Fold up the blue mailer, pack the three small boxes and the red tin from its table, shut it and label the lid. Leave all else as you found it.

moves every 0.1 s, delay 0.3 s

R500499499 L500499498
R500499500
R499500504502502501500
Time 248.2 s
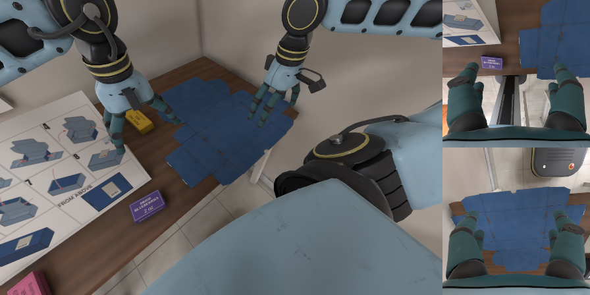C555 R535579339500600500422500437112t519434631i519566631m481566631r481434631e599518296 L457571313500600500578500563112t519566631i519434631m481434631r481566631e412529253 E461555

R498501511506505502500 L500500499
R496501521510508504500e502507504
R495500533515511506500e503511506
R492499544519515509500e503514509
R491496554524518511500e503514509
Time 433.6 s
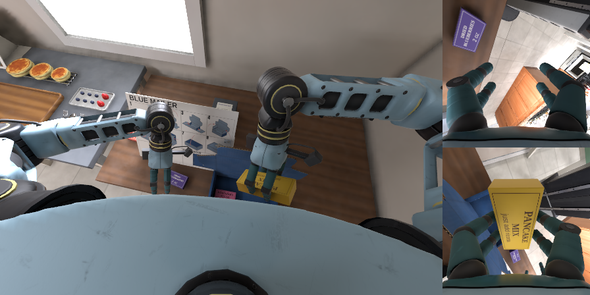C566 R526601273505588452444463426049t519467630i519533631m481533631r481467631e600558289 L451635283481583447526452416071t519544631i519456631m481456631r481544631e390575283 E506566

R511573495526488517500 L436507537512457523500
R511571497526489516500 L440509538514455522500
R511563499525490514500 L446510539515454521500
R510552499521492512500 L450511540516453520500
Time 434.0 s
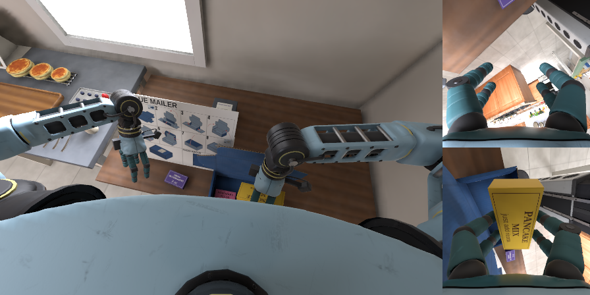C566 R529629269494596474465473410049t519467630i519533631m481533631r481467631e608568277 L425636294486581443571468437071t519544631i519456631m481456631r481544631e381566275 E506566

R507533499514495508500e509503478 L456513540516453519500
R505517499 L461514541516452517500
L466515541516452516500
L470516542516451514500
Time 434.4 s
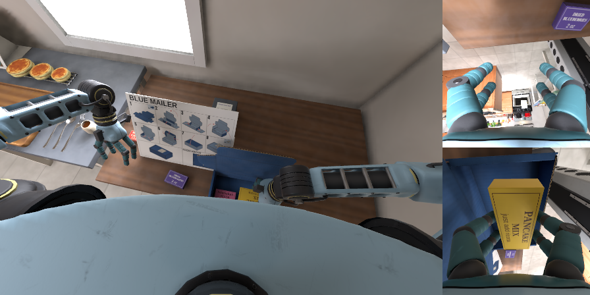C566 R531651269479598498479494402049t519467630i519533631m481533631r481467631e615574263 L407639307494587450597495478071t519544631i519456631m481456631r481544631e378561271 E506566

L475516542516451513500
L480517543517451512500
L486519544517451510500
L491522545517451509500
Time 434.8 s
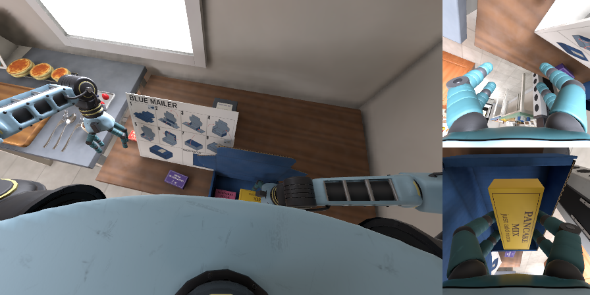C566 R532656269475597504481499402049t519467630i519533631m481533631r481467631e617574260 L396644321501593464594512532071t519544631i519456631m481456631r481544631e379562272 E506566

L498527545517452508500
L503532542516456508500
L506535533513466507500
L506534522509477505500
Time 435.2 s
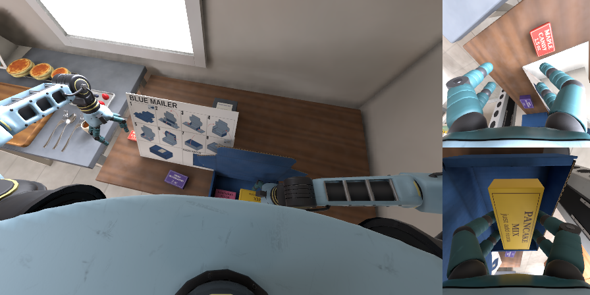C566 R533656269475597504481499402049t519467630i519533631m481533631r481467631e617574260 L390651336504598482561511578071t519544631i519456631m481456631r481544631e381566275 E506566

L505524511
L503513504503495502500
hold
hold
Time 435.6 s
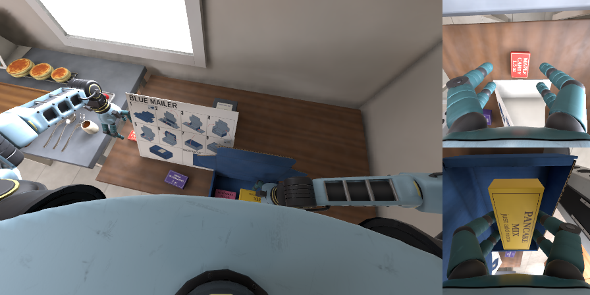C566 R532656269475597504481499402049t519467630i519533631m481533631r481467631e617574260 L391661348501600497523502597071t519544631i519456631m481456631r481544631e386573280 E506566

R500499499
hold
hold
R500514500 L504513498500504500500t500499501i500501500m500501500r500499500
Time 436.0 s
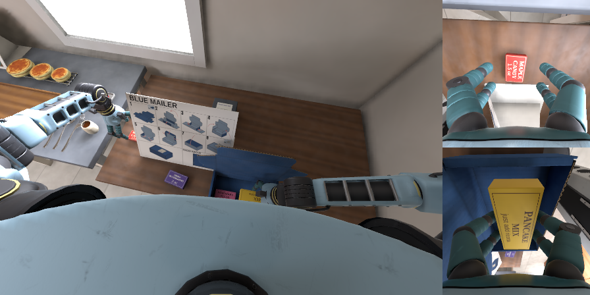C566 R532656269475597504481499402049t519467630i519533631m481533631r481467631e617574260 L392665349500600500519500598071t519544631i519456631m481456631r481544631e388574281 E506566

R500530500 L507526496500508500500
R500542501 L509537495500509500500
R500545501 L507538496501507500500t500494500i500506500m500506500r500494500
R500542501 L504532497501504500500t500489500i500512500m500512500r500488500
R500537500t500509499i500485497m500485497r500515497e487516506 L502524498t500489500i500512500m500512500r500488500
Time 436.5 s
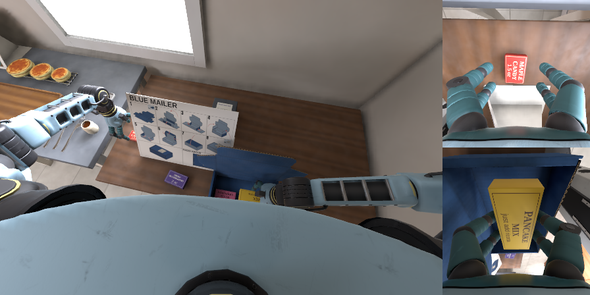C566 R532659270475597504481499402049t519467630i519533631m481533631r481467631e616576261 L392668349500600500522500597070t519543631i519456631m481456631r481544631e389576282 E506566

R500527499t500503499i500495499m500495499r500505499 L501513498t500488500i500512500m500512500r500488500
R500517499t500499500i500501500m500501500r500499500 L500506498t500488500i500512500m500512500r500488500
Rt500497500i500503500m500503500r500497500 Lt500498499i500503499m500503499r500497499
Rt500495500i500505500m500505500r500495500 Lt500494498i500511498m500510498r500490498
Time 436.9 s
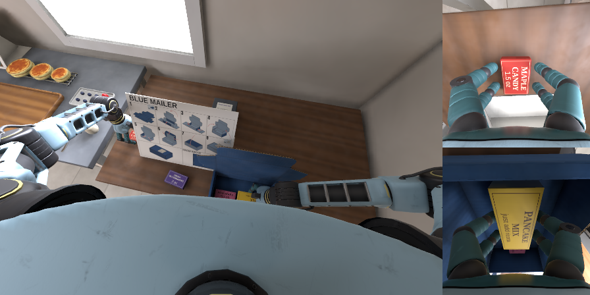C566 R532674270475597503481499402050t519467630i519533631m481533631r481467631e611582262 L394679348500600500529500596052t519534631i519465631m481465631r481535631e394582284 E506566

Rt500493500i500507500m500507500r500493500 Lt500489496i500519495m500518495r500483495
Lt500486497i500521495m500520495r500479495
R501497499i500503500m500503500r500497500 Lr500480495
R501492499 Li500520495
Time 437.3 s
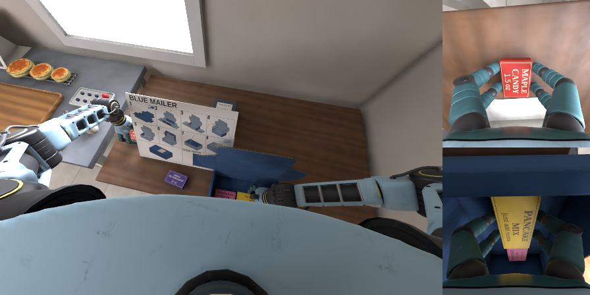C566 R532678270475597504481499402056t519464630i519536631m481536631r481464631e610584263 L394681348500600500529500596046t519531631i519468631m481469631r481531631e395583284 E506566

R501481499
R500469499t500507500i500494500m500494500r500507500
R499461499t500513500i500488500m500488500r500513500
R499456499498501498500t500513500i500488500m500488500e509482502
